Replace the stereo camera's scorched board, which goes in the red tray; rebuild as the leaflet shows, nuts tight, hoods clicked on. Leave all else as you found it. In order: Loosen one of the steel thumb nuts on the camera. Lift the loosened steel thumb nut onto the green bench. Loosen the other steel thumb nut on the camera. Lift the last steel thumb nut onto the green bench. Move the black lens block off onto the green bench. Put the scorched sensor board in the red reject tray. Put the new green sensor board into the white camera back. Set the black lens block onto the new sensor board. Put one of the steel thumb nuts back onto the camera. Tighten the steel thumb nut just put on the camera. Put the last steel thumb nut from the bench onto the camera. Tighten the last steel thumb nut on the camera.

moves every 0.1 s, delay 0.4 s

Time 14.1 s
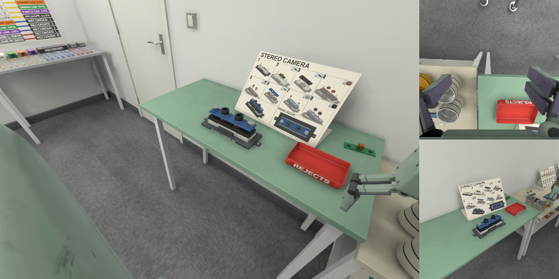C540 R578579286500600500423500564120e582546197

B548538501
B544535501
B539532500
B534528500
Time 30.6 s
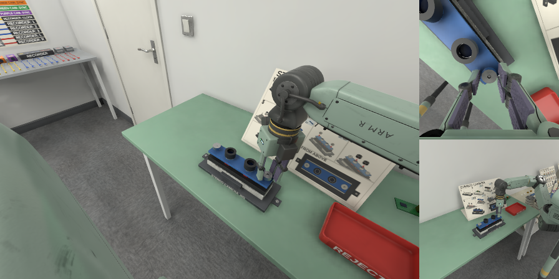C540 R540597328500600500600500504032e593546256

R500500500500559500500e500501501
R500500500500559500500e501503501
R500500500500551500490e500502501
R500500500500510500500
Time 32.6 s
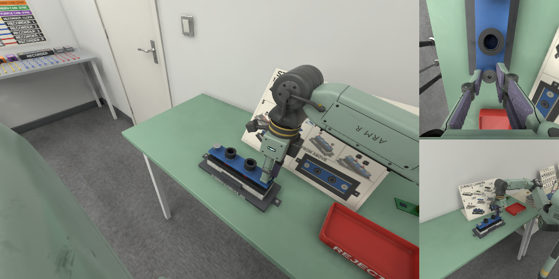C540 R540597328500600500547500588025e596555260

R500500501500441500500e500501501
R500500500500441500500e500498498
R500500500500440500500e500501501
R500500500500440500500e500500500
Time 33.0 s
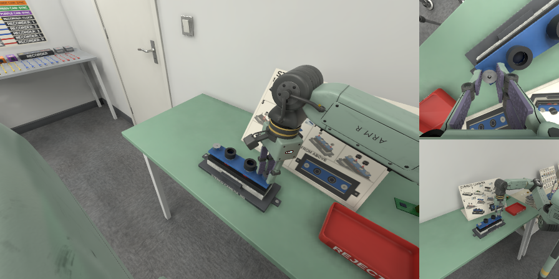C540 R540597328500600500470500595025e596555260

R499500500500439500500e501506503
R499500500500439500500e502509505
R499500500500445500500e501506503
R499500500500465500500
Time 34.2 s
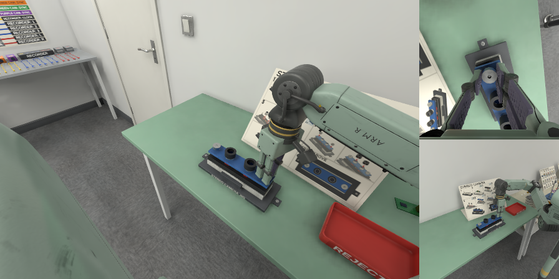C540 R540597328500600500411500455025e597559261

R500500500500559500500e501501500
R500500500500559500500e501503501
R500500500500560500500e499498499
R500500500500559500500e500500500
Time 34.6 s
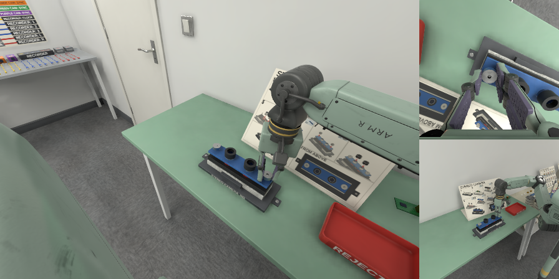C540 R540597328500600500409500541026e593547256

R500500500501560500500e501503501
R500500500501560500500e499498498
R500500500500559500500e499497499
R500500500500560500500e500499500
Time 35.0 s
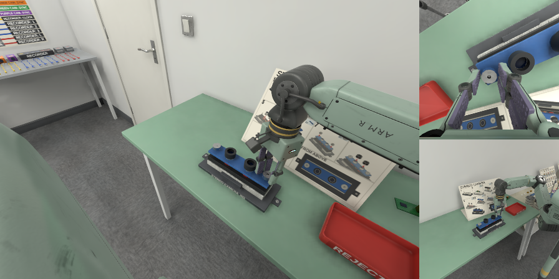C540 R540597328500600500475500597032e593546256

R500500500500560500500e499497499
R500500500500560500500e500500500
R500500500500560500500e501503501
R500500500500559500500e500499499
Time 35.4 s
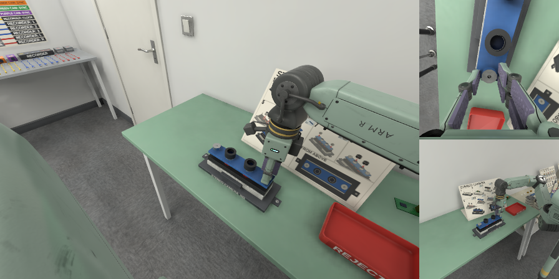C540 R540597328500600500560500580032e593546256

R500500500500560500500e500499499
R500500500501561500500e501502500
R500500501501560500500e500501500
R500500500500560500500e499497499
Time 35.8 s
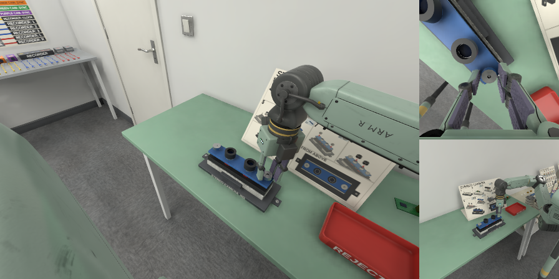C540 R540597328500600500600500504032e593546256

R500500500500560500500e501501501
R500500500500559500500e501502501
R500500500500552500490e501502501
R500500500500511500500
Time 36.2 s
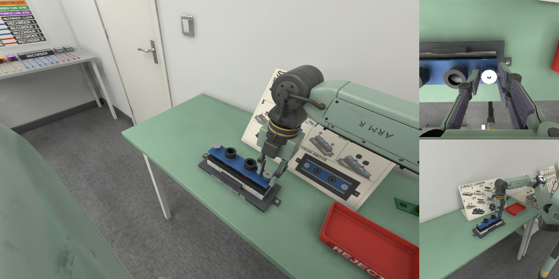C540 R540597328500600500564500423032e593546256

R500500500500465500500
R500500500500444500500e508530514
R500500499500440500500e505518507
R500500499500439500500e501504501
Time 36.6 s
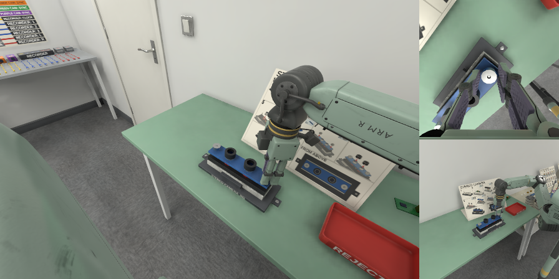C540 R540597328500600500495500400030e593546256

R500500499500440500500e500502501
R500500499499440500500e500501501
R500500499499440499500e500500501
R500500499500439499500e500500500
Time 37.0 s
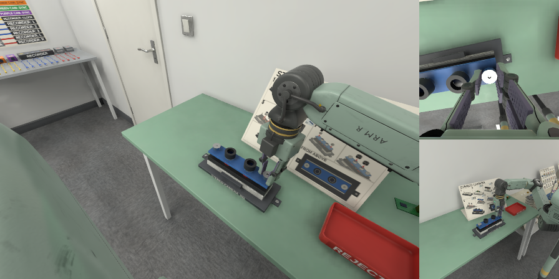C540 R540597328500600501576500435025e596555259

R501500500500439500500e500499499
R501500500500441500500e500501500
R501500500500441499500e500499500
R501500500500440499500e499495498
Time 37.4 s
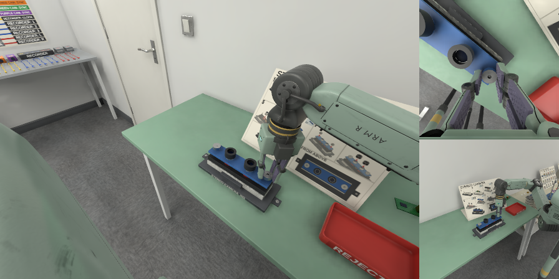C540 R540597328500600500600500508025e596555260

R501500500500441500500e500501501
R501500500500440500500e500501500
R501500500500439500500e499497499
R500500501500440499500e500501502
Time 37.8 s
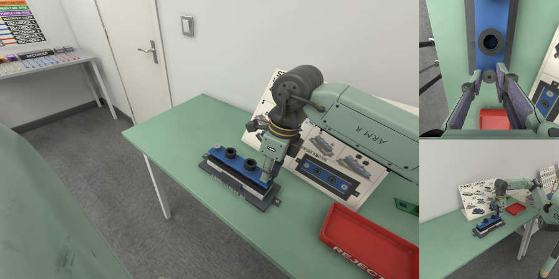C540 R540597328500600500546500589025e596555260

R500500501500440499500e500500501
R500500501500441500500e499498500
R500500501500441500500e500500500
R500500501500440500500e499497499
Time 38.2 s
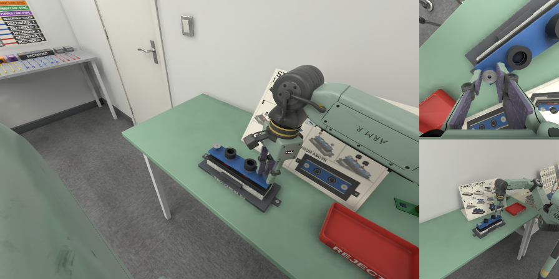C540 R540597328500600500470500595025e596555260

R500500501500440500500e501506504
R500500501500441500500e502510506
R499500500500444500500e501506504
R499500500500464500500
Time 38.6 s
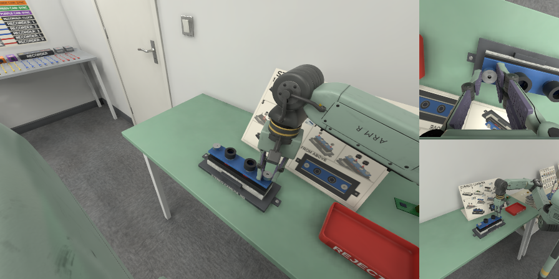C540 R540596328500600500403500525025e596555260

R499500500500487500500
hold
hold
R499500500500525500507
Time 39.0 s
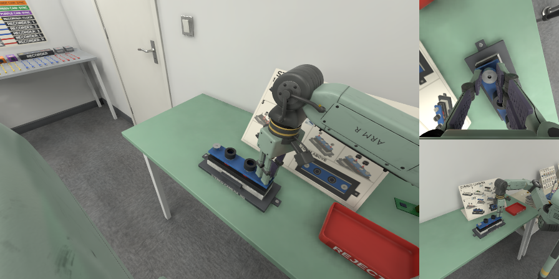C540 R540597328500600500410500456025e596558261

R499500500500550500500e494473487
R500500500501561500500
R500500500501560500500e493476488
R500500500500560500500e496487494
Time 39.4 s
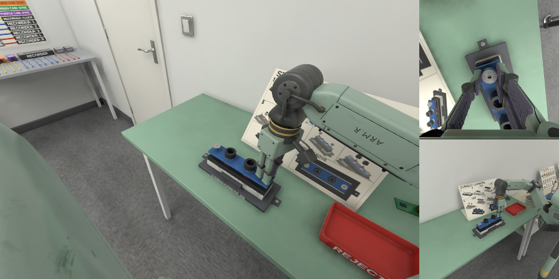C540 R540597328500600500411500455025e597559262

R500500500500559501500e500499499
R500500500500561501500e501503500
R501500500500561500500e499497498
R500500500500561500500e499498499
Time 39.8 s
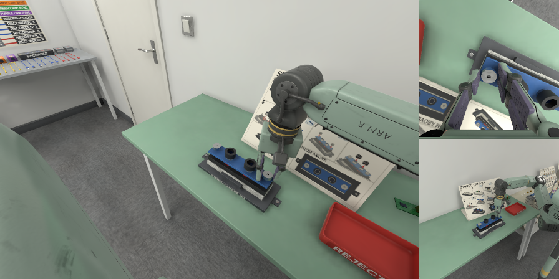C540 R540597328501600500408500540032e594548256

R500500500501559500500e499498499
R500500500500559500500e499498499
R500500500500561500500e501501500
R500500500500560500500e501502501
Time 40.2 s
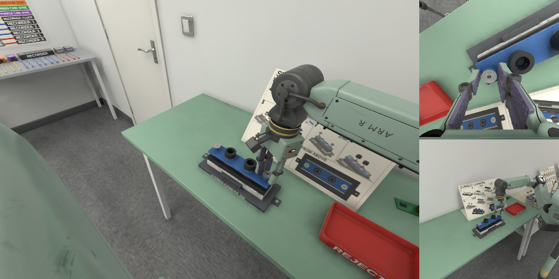C540 R540597328500600500476500597032e593546256

R500500500500560500500e500498499
R500500500500560500500e500500500
R500500500501561500500e501503500
R500500500501561500500e500500499
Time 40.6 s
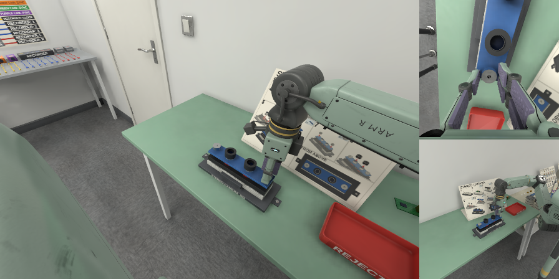C540 R540597328500600500568500573032e593546256

R500500500500560500500e499498500
R500500500500560500500e500501501
R500500500500560500500e500500500
R500500500500559500500e499497499
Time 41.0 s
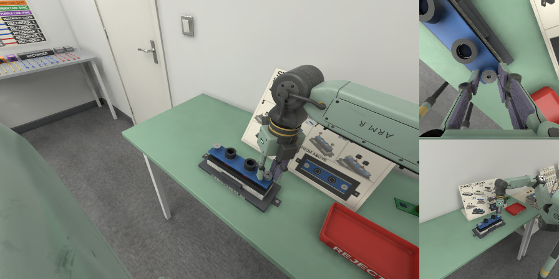C540 R540597328500600500600500503032e593546256

R500500500500559500500e501502501
R500500500500560500500e501503501
R500500500500551500489e501501500
R500500500500511500500
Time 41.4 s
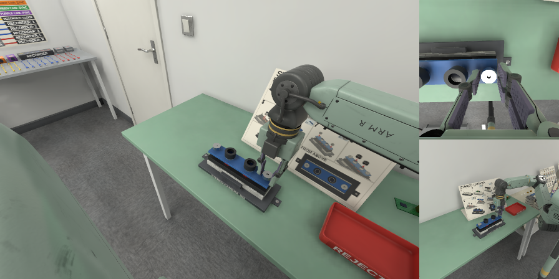C540 R540597328500600500565500424032e593546256

R500500500500466500500e508523510
R500501500500444500500
R500501500500440500500e504517508
R500501500500438500500e501505502
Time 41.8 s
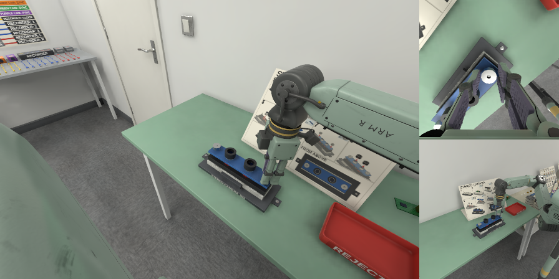C540 R540597328500600500495500400029e593546256

R500501500500439500500e500502501
R500501500500440499500e500500500
R500501500500439499500e500500501
R500501500500439500500e500501501
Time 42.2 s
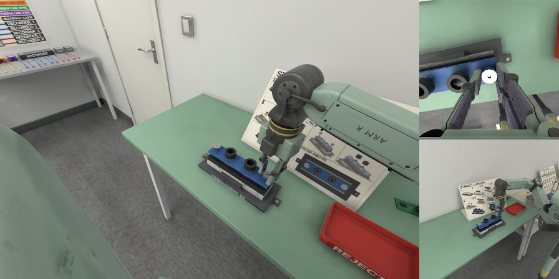C540 R540596328500600500568500427025e596555260

R500500500500439500500e500501500
R500500500500440500500e500502501
R500500500500440500500e500500500
R500500500500441500500e499495498
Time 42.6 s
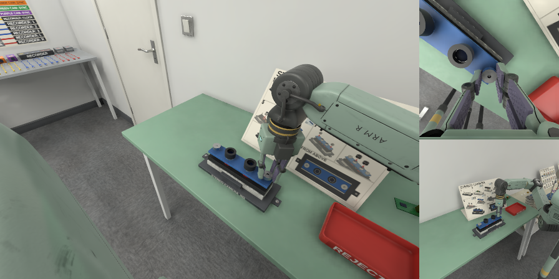C540 R540597328500600500600500508025e596555260

R500501500500441500500e500501501
R500501500500439500500e500502501
R500500500500440500500e499498500
R500501500500440500500e499500501
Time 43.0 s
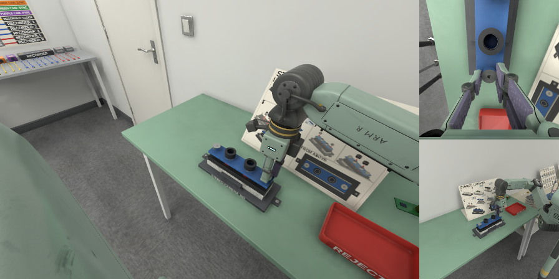C540 R540597328500600500547500588025e596555259

R500501500500440499500e499499501
R500501500500439499500e500501501
R500500500500441500500e500502502
R500500500499440500500e499497500
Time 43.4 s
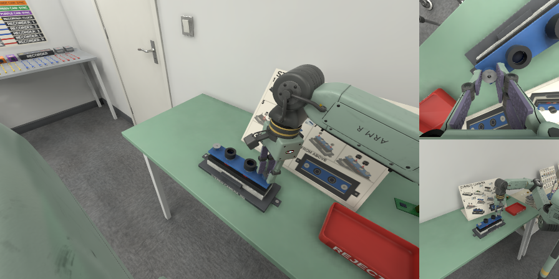C540 R540597328500600500471500596025e596555259

R499499500499440500500e501505504
R500497500500441500500e501506504
R500496500500444500500e501507505
R500496500500464500500e500504504
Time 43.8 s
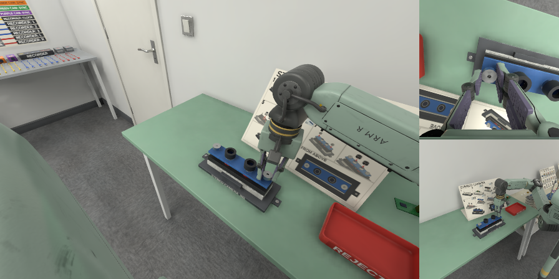C540 R540596328500600500407500536025e596556260

R500496499e500502502
hold
hold
hold
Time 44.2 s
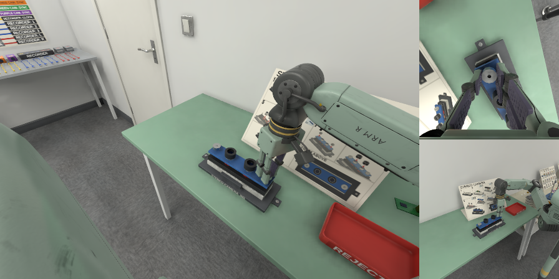C540 R540596328500600500410500456024e596558261

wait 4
R499493499500503500500
R498486498500509500500
R492485492500522500500
R484488486500535500500e492471487
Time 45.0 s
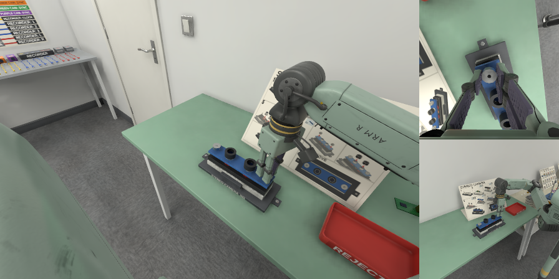C540 R540595328500600500412500452024e597558261

R478493481500545500500e489464482
R474498477500550500500e488467482
R472503475500552501500e492482490
R474508477500551501500e499498500
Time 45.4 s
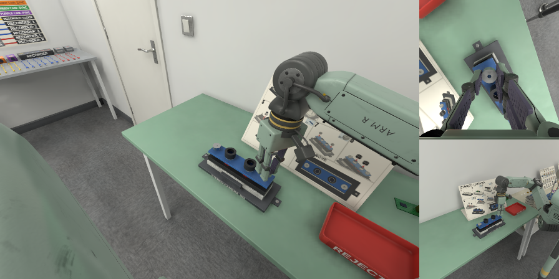C540 R538590326500600500403500475024e595554260

R480518483500550501500e506514510
R486528488500551501500e508522513
R493534494500552501500e507519508
R497537498500553501500e505516506
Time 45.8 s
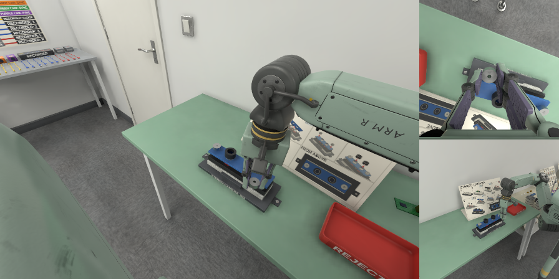C540 R527590316501600501412500547024e591541254

R499534500500548501500e504511503
R500531500501543500500e504513504
R501521500501526500500e502510503
R500513500500510500500e502505501
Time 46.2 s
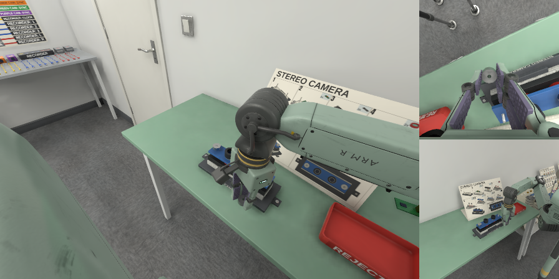C540 R521603312500600500469500595024e593547258

R500505500e501502501
hold
hold
hold
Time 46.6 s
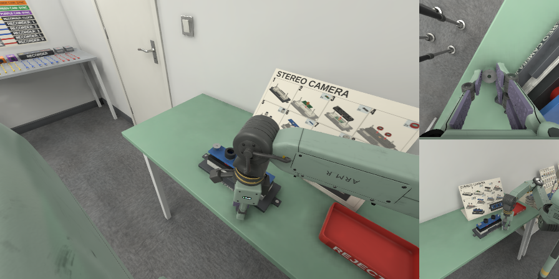C540 R522615312500600500519500598024e595552259

R500500500500500500515
hold
hold
hold
hold
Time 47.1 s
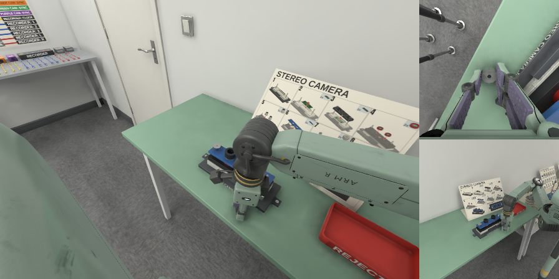C540 R521615312500600500520500598025e595553260

hold
hold
hold
R500492500500510500500
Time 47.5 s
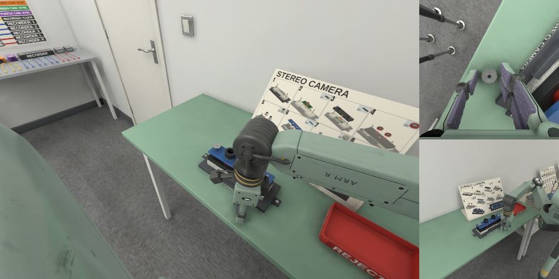C540 R521615312500600500520500598040e595553260

R500482500500522500500e498494497
R500470500500537500500e498493497
R500462500500548500500e497490497
R500458501500553500500e495487499
R499459505500554500500e493485503
R495464515500555500500e491485515
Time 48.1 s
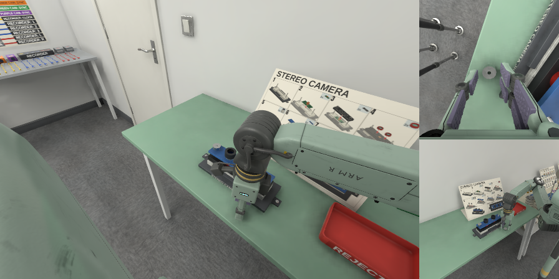C540 R521610312500600500541500591040e595551259

R491472526500554500494e487485525
R489485534500553500500e486490533
R487494540500555500500e486496539
R487499541500554500500e486502541
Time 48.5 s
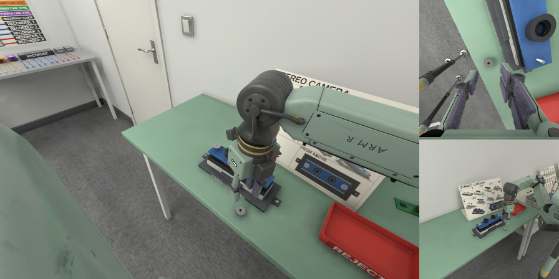C540 R521592314500600501594500534040e593546258

R486500542500555500500e485505540
R486501541501554500500e484505536
R487501542501554500500e481502533
R487500542501554500500e480501532
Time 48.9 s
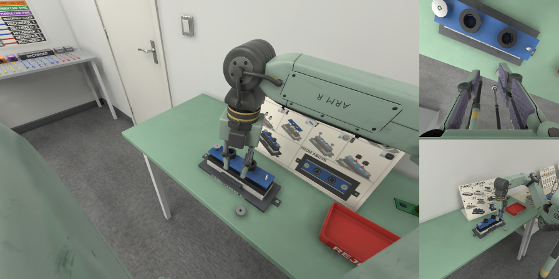C540 R516586329500600500590500456034e587541272

R487500540501552500500e478494526
R490501531501541500500e481489515
R493501521501528500500e486491509
R496500512501515500500
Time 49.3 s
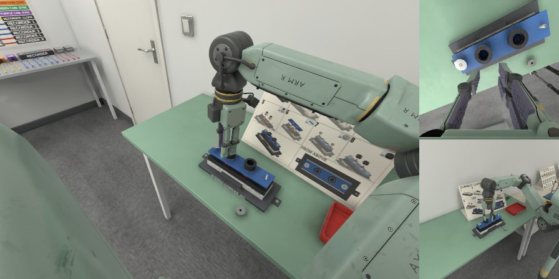C540 R510586347500600499529499404034e579543288

R499500504501505500500
hold
hold
R500507500500504500500
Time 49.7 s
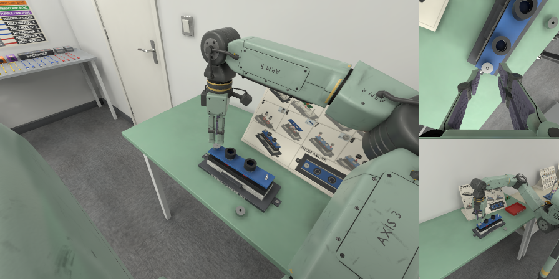C540 R506586359500600499476499403034e571540297

R500514500500508500500
R501521500500507500500
R501524499500505500500e506515505
R500520500500503500500e507520507
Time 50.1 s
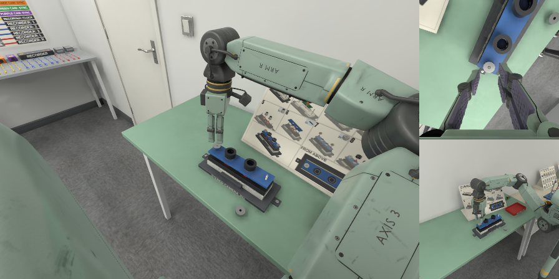C540 R506586359500600500473500404034e570539297

R500512500e504516506
R500505500e502508503
hold
hold
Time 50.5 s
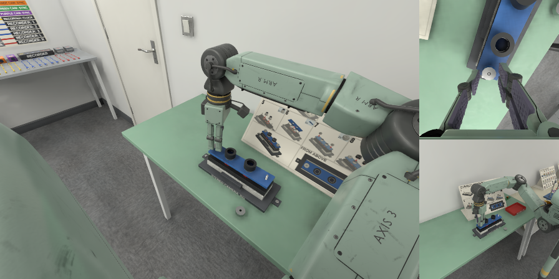C540 R506595359500600500464500407034e572542298

R500500500500500500483
hold
hold
hold
hold
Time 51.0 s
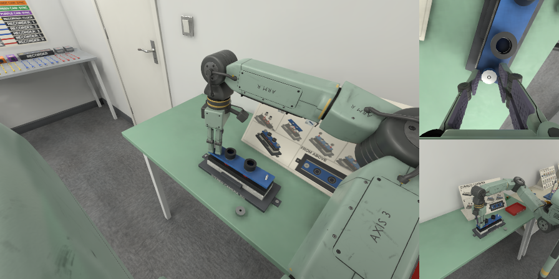C540 R506598359500600500464500407034e573547299

hold
hold
hold
hold
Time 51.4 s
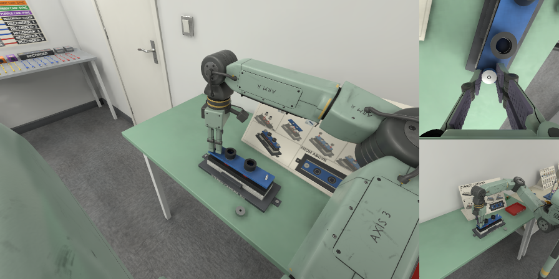C540 R506598359500600500464500407025e573547299

hold
R500499500500475500500
R500499500500450500500
R499499500500441500500e502521509
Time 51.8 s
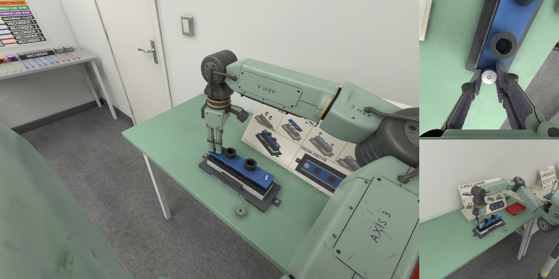C540 R506598359500600500464500407024e573547299

R499499500500440500500
R500499500500441500500
R500499499500441500500e500502501
R500499499500440500500
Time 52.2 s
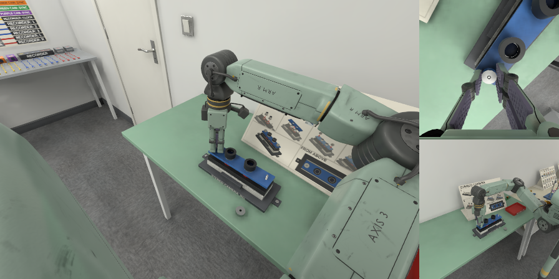C540 R506598359500600500499500400024e574550300

R500499499500441500500e500498499
R500499499500439500500
R500500499500440500500e500497499
R500500499500441499500e500497499
